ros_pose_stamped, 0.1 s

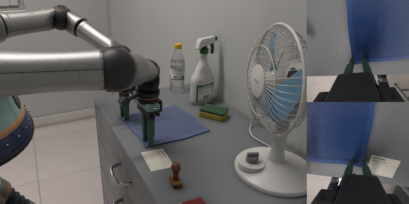R 495 -63 16, -1 0 -100, 6 -100 0, 25. L 482 135 16, 0 1 -100, 6 -100 -1, 25. Camera 193 -833 513, 35 84 -40, 92 -39 -1
right_pose: {position: {x: 0.4954, y: -0.0630, z: 0.0156}, orientation: {x: -0.999, y: -0.032, z: 0.004, w: 0.002}}
right_gripper: {position: 0.0246}
left_pose: {position: {x: 0.4818, y: 0.1351, z: 0.0158}, orientation: {x: -1.000, y: -0.031, z: -0.001, w: 0.003}}
left_gripper: {position: 0.0247}

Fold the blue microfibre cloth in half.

right_pose: {position: {x: 0.4954, y: -0.0630, z: 0.0126}, orientation: {x: -0.999, y: -0.033, z: 0.005, w: 0.001}}
right_gripper: {position: 0.0196}
left_pose: {position: {x: 0.4819, y: 0.1351, z: 0.0128}, orientation: {x: -0.999, y: -0.031, z: 0.003, w: 0.003}}
left_gripper: {position: 0.0187}
